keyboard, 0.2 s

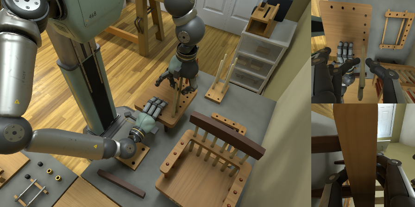R 19 691 527, 55 -1 84, -2 -100 0, 20, tips 0 -19 144, 23 18 146, 0 18 146, -23 18 146. L 85 543 484, -2 100 1, 83 2 -55, 11, tips 0 15 145, 23 -81 144, 0 -14 146, -23 -81 144. Base. Camera 823, 0 79 61, 100 0 0

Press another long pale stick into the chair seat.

R> x15 L> a1 f20 w2 k1 l1 z10 thumb 0 1 0 index 0 -8 -6 ring 0 -8 -6
